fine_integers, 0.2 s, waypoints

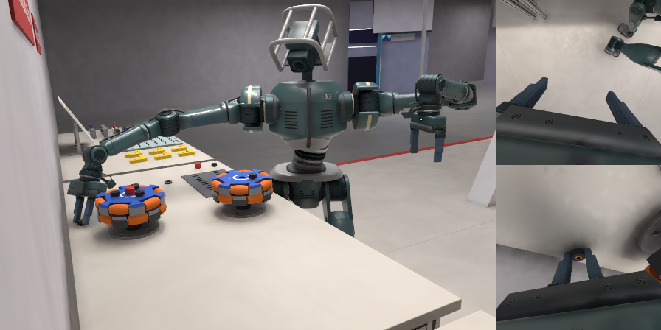R 488 -722 12, 47 -12 -88, 24 97 0, 24. L 361 339 173, 0 -1 -100, -96 -27 0, 110. Base. Camera 1619 -89 480, -96 -9 -26, -8 100 -4
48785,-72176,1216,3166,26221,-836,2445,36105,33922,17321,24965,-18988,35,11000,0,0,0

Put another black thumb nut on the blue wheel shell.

48793,-72129,2668,3111,26271,-826,33,36119,33947,17303,24964,-18988,35,11000,3,0,-4
